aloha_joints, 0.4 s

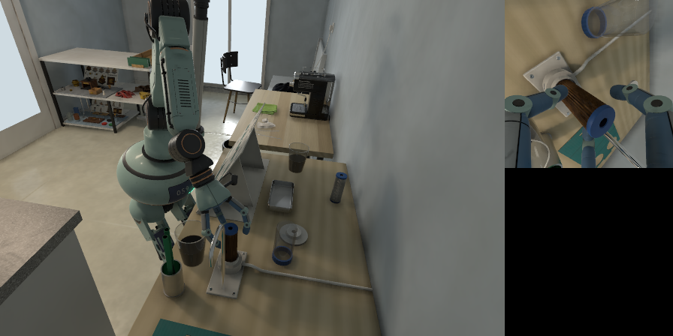R joints 30 14 121 80 21 -72, 476 -199 973, 59 0 -81, 70 -50 51, 63, tips 0 -39 147, 34 20 147, -34 19 146. Torso joints 254. Base. Camera 821 -604 1523, -49 68 -54, 79 61 5
[0.528, 0.248, 2.120, 1.399, 0.373, -1.262, 0.44, 0.000, -0.039, 0.147, 0.034, 0.020, 0.147, -0.034, 0.019, 0.146, 0.254, 0.000, 0.000, 0.000]

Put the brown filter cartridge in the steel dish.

[0.540, 0.244, 2.123, 1.391, 0.382, -1.262, 0.26, 0.000, -0.025, 0.147, 0.022, 0.013, 0.147, -0.022, 0.013, 0.146, 0.254, 0.000, 0.000, 0.000]
